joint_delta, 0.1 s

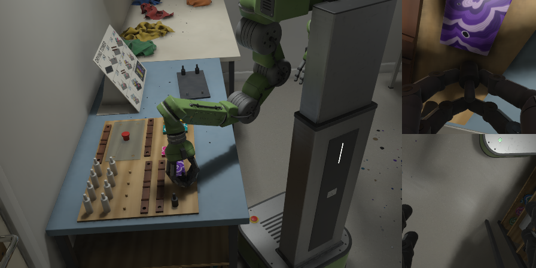R joints 24 -40 65 93 107 163 -7, 337 -310 23, 0 0 -100, 0 100 0, 126, tips 18 -74 147, 18 74 147, -18 74 147, -18 -74 147. L joints 98 -26 66 77 104 147 102, -31 550 34, -26 2 -97, -7 -100 0, 16, tips 18 16 146, 18 -16 146, -18 -7 143, -18 5 143. Torso joints 664. Base. Camera -884 898 887, 73 -36 -58, -47 -88 -5

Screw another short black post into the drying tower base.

R500500500500500500500500 L500491527491484519483485t500489496i500516494m500505498r500495498 B500500500
